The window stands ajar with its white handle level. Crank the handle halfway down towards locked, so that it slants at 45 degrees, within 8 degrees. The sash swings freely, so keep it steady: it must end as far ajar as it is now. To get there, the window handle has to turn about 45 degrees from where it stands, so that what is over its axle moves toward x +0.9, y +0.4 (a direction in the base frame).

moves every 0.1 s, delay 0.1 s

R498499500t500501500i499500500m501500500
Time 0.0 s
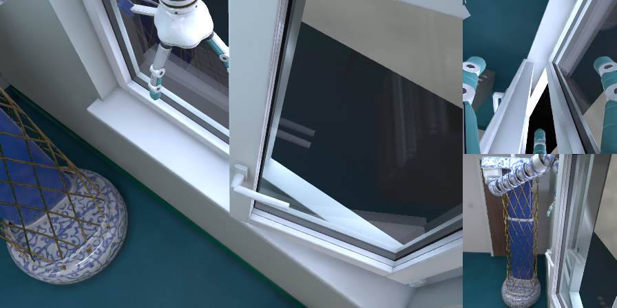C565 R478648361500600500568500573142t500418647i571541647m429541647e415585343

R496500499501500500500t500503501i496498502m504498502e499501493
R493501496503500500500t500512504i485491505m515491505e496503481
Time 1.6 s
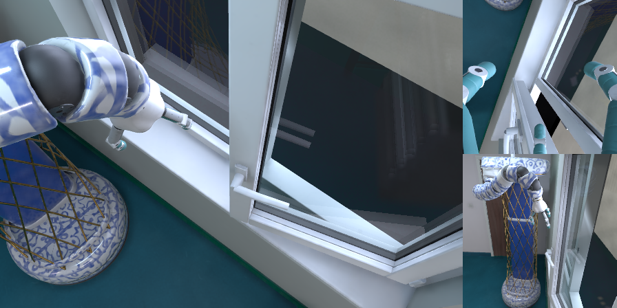C565 R457661337499592539566472569121t500432647i560535647m440535647e398613291

R496521449520501495500t500503500i497498500m503498500
R504522453518502492500i498499499m501499499
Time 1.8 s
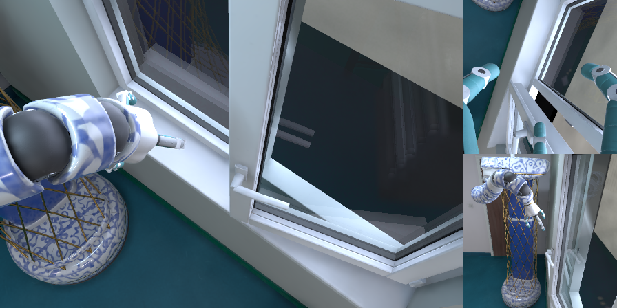C565 R456664329501587549566463565107t500438647i553531648m447531648e395621281

R512523458516503489500t500499500i498499499m502499499
R517524462515504486500t500514500i481489499m520489499
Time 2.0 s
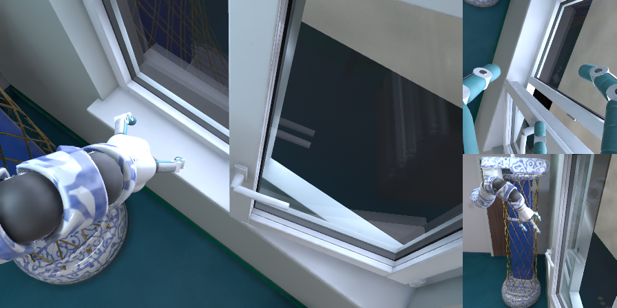C565 R458667322506582557565453560110t500436647i554531647m446531647e392630274

R521524466514505484500t500504499i497498499m503498499
R522524470513506483500t500502499m498501499e470506457
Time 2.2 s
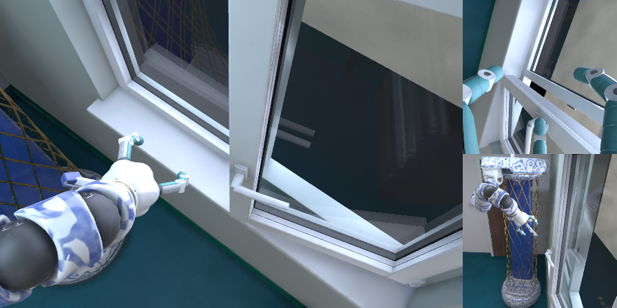C565 R462671316514576564562443554088t500444647i544525647m456525647e390639270

R523523473512507482500t500496500i504502500m496502500e465485454
R523524473512509481500t500502500e463487455
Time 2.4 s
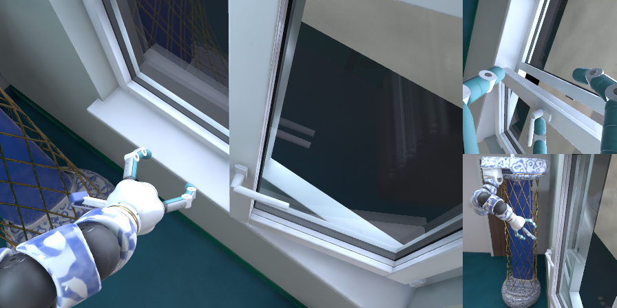C565 R466672313521570568557435550098t500441647i549528647m451528647e387640266

R523532470512511480500i495497500m505497500e464508464
R523535468512512480500t500505500i497499500m503499500e469529473
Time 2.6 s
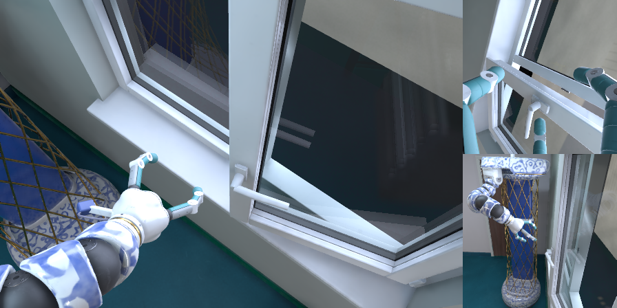C565 R469675310529563572552427543094t500443647i547527647m453527647e383639260

R521530473510511481500t500509500i490495500m510495500e475540485
R519523482509509482500t500501500i498499500m502499500e482544493
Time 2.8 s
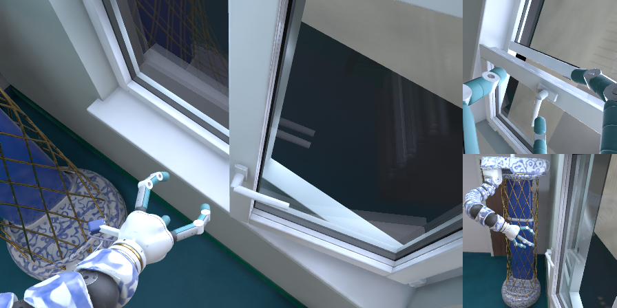C565 R474681305540554574546419535087t500447647i544526647m456526647e379646256

R518519486508509483500t500503500i499499500m501499500e485544498
R517517487507509484500t500502500i501500500e487544502
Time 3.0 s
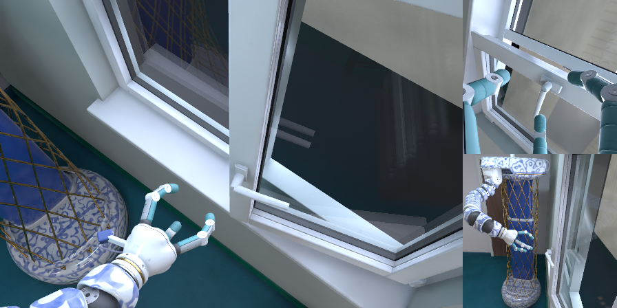C565 R477684302548547574540413529084t500448647i542525647m458525647e376653256

R516518488507509484500t500499500m500499500e489547505
R517519486508509482500t500505500i492495499m508495499e489552507
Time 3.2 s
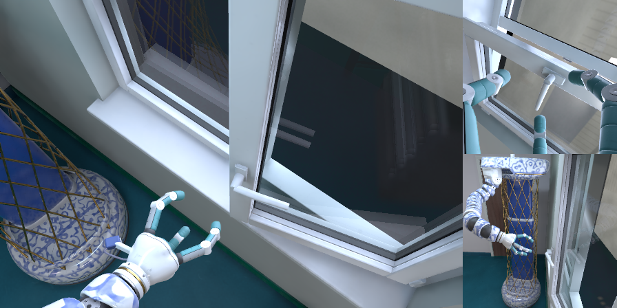C565 R480686300556539573533409523083t500450647i542524647m458524647e374660256

R517521486509510481500t500501500i499499500m501499500e490556509
R518521487509510481500t500508499i492496499m508496499e493555511
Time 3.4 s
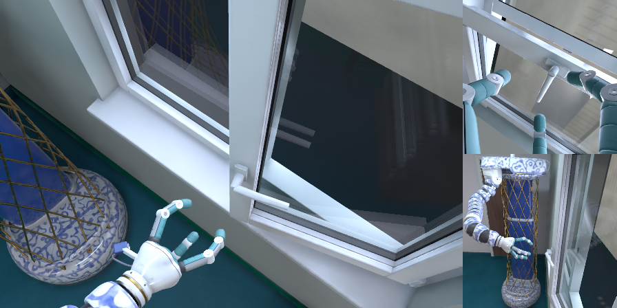C565 R483689297563529572525405517075t500452647i539522646m462522646e373668257

R517521489508510482500t500501500i503502500m497502500e496554514
R515519490507509484500t500499500e498552517
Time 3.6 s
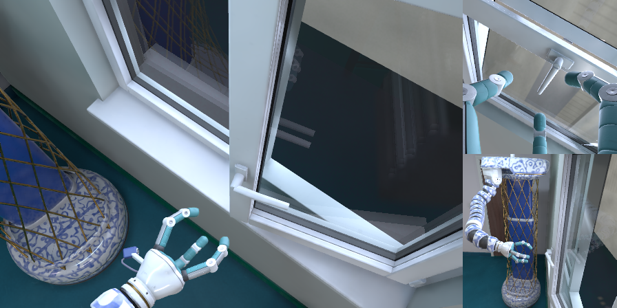C565 R486692294569519570515402511071t500455646i537521646m463521646e372677259

R512517493506508487500
R509513494504507490500
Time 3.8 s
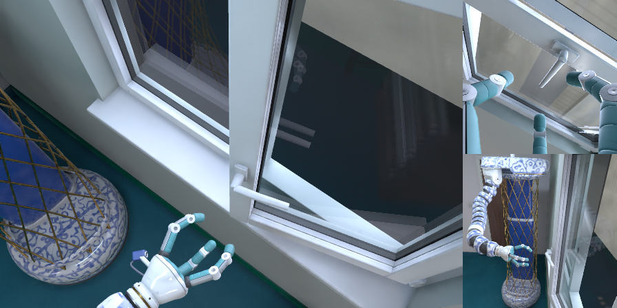C565 R488695293573510567508401507078t500452647i541523646m459523646e372685262

R506509497503505493500
hold
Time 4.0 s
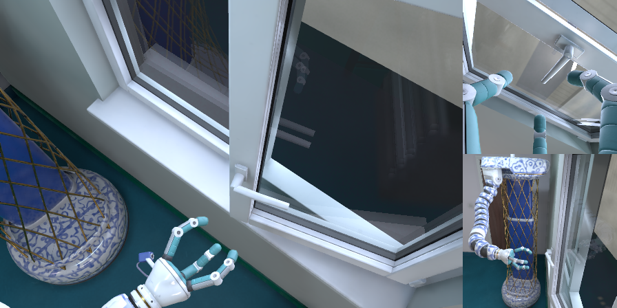C565 R490697292576506565504400505079t500452647i541524646m459524646e372690264

R501502501
R500501502500501499500
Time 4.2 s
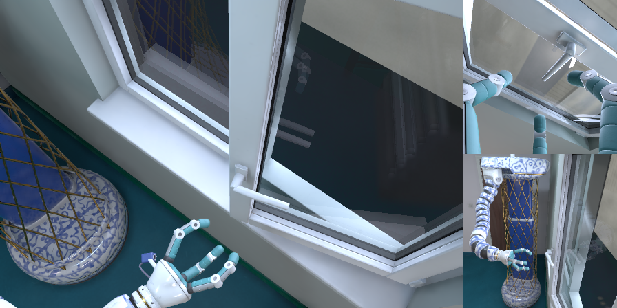C565 R490697291576504565502400504079t500452647i541524646m459524646e372691265

hold
R500500502
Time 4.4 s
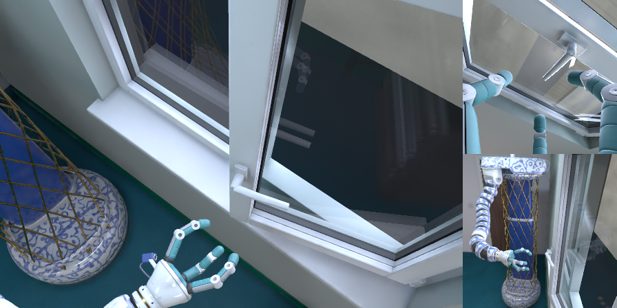C565 R490697292577504564502400504079t500452647i541524646m459524646e372692265

hold
R501499503t500501500i499499500m501500500
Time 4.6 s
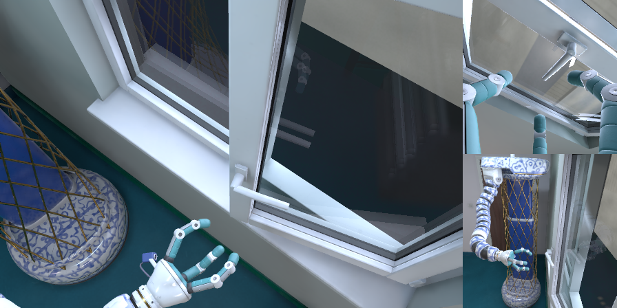C565 R490697291577504564502400504079t500452647i541524646m459524646e372692266

R505495505502499499500t500508499i490494499m510494499
R511490510503499499500t500505500i496498500m504498500
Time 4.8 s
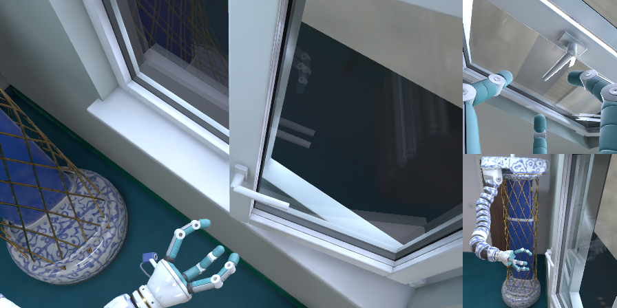C565 R491697292576503564501400503074t500454646i539522646m461522646e373692265

R520484517506498498500t500505500i497498500m503498500
R529480524507497497500t500508499i490494498m510494498
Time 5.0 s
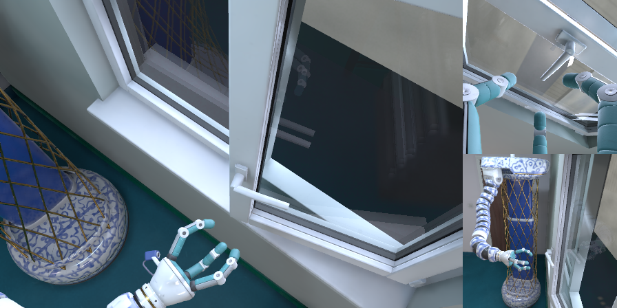C565 R493695294576501565501400501067t500458646i536521646m464521646e375691265

R533481528507497497500t500505500i497498500m503498500
R535483530507498497500t500510498i487493497m513493497
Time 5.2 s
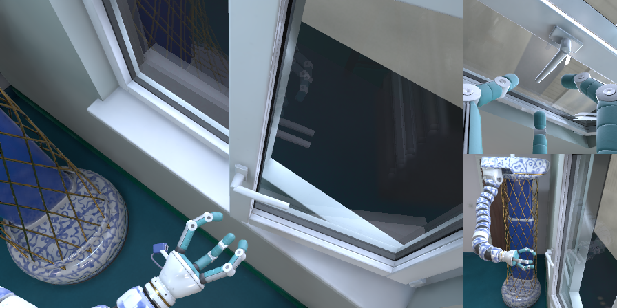C565 R498692298574497567499400496055t500463646i530517645m470518645e381689266

R534486532506499497500t500518495i479488492m521488492
R533491534505499498500t500504500i495497500m505497500
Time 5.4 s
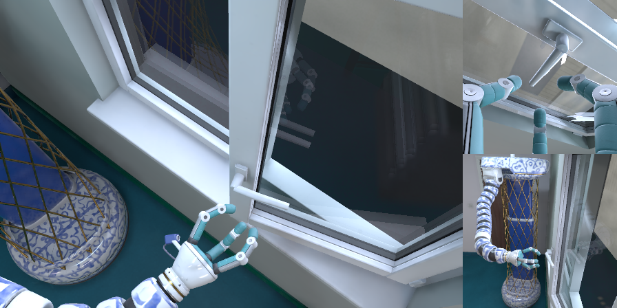C565 R504690303573493568497400493036t500471644i522512643m478513643e386687268

R529494534t500508499i491495498m509495498
R525494530502500499500t500493503i510506505m490506505
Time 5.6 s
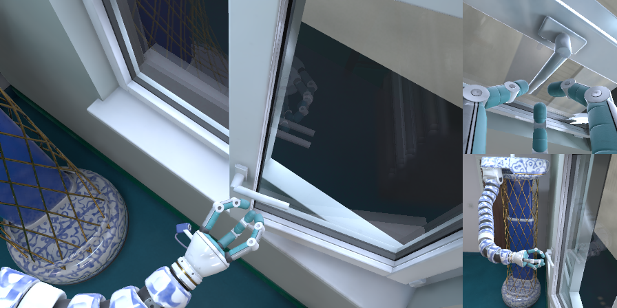C565 R509689308573491568497401490030t500474644i519511643m481511643e392686271

R519496526501500499500
R513499520t500494502
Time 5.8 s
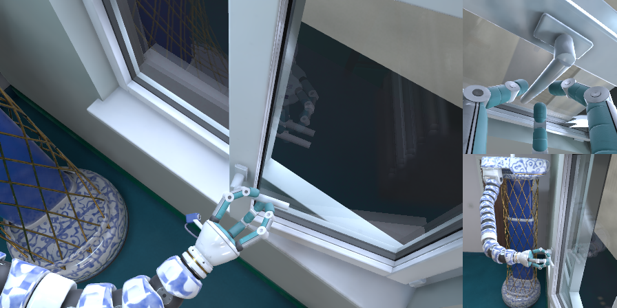C565 R512688312573490568496401489040t500470646i523514645m477514646e396684274

R508501514
R504502508
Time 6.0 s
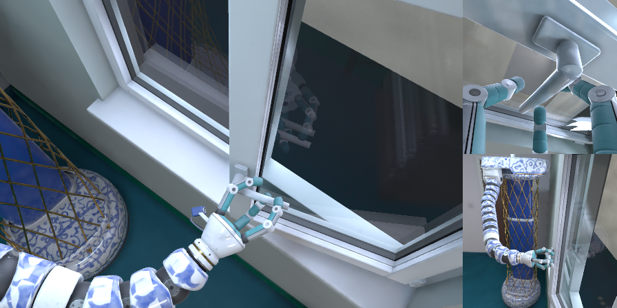C565 R514688315573490568496401489046t500469646i527515646m473516646e397684276

R501504504500500501500
R500506502501500502500
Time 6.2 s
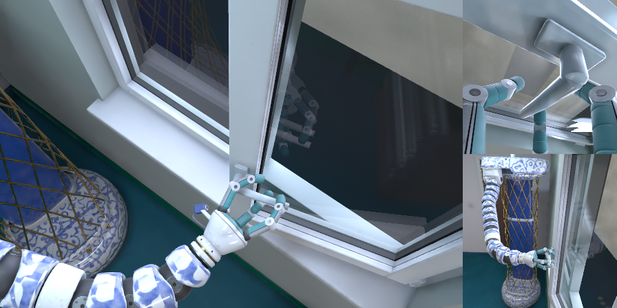C565 R514689316573490568496401489046t500469646i527516646m473516646e398684276

R499508501502500505500e501491495
R499508501504500510500e501485492
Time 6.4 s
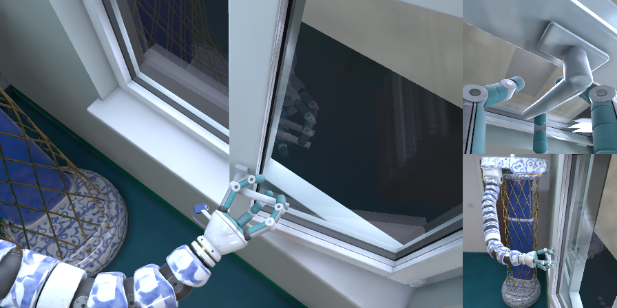C565 R515690316573490568498401488047t500469646i527516646m473518647e398683276

R498509501505500514500e500477489
R497511502507500518500m499496500e501470488
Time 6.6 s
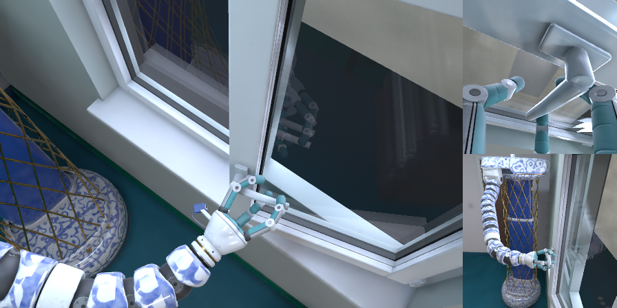C565 R514691316573493568504401486048t500469646i527516646m474522647e398680274

R496513502507500520500m500495500
R496514503508500522500m499491499
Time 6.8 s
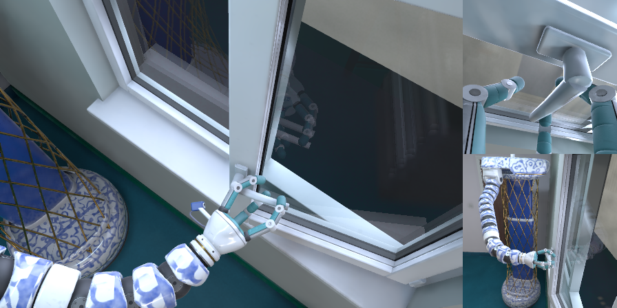C565 R514693316574498567514403482050t500469646i527516646m474525647e398675273

R495514503508500522500m499489499
R494514504508500523500m499487499
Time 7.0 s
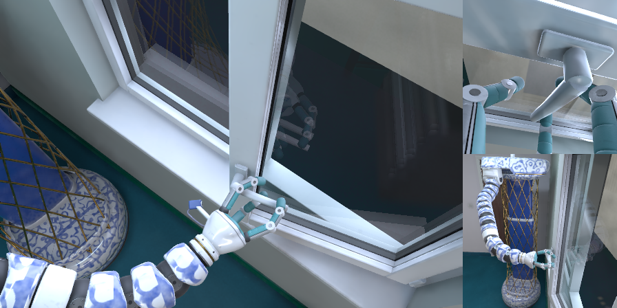C565 R514695316574503568525406477050t500469646i527516646m474526647e399669271

R493513503508500523500m499485499
R493513504508500522500m500484499
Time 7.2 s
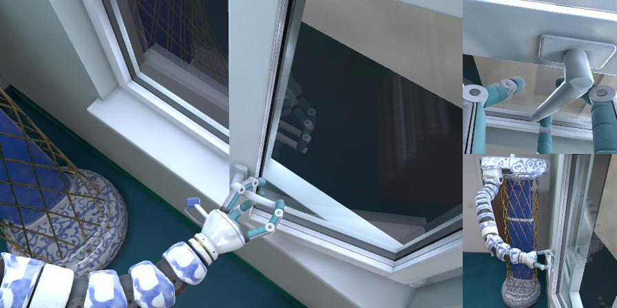C565 R513697317573509568536411473049t500469646i527516646m474525647e400663271

R493511504508500521500m500484498e516460503
R493510504507500520500m500484498
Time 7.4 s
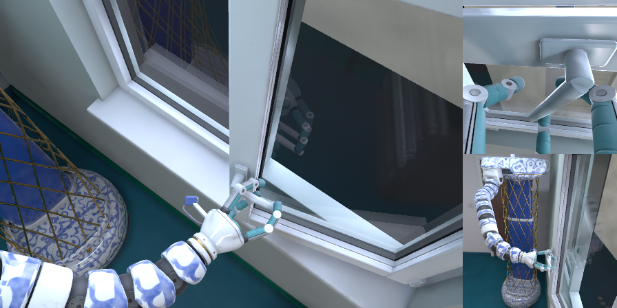C565 R512699317572514568545416470048t500469646i527516646m474522647e402657271

R493508504506500517500m500484498
R493506504505500515500m499484498
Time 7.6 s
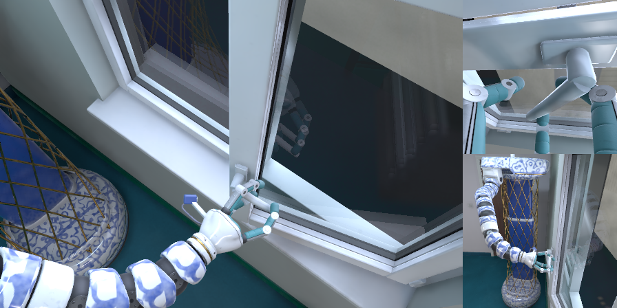C565 R511700317570519569553422467047t500469646i527516646m474519647e405651271

R493505503504500512500m498484498
R494504503504500510500m498484498
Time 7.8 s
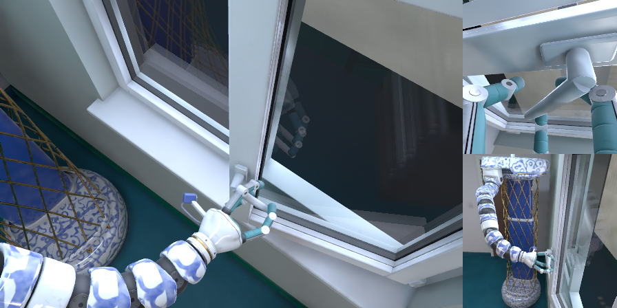C565 R510701317569522569558427465046t500469646i527516646m474516647e406648272

hold
hold
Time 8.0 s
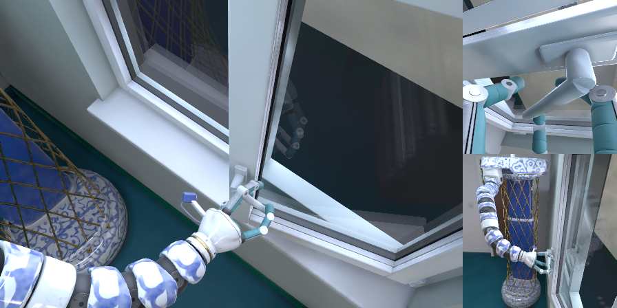C565 R510701317568523570561430464046t500469646i527516646m473514647e407647272

hold
Rm499489498
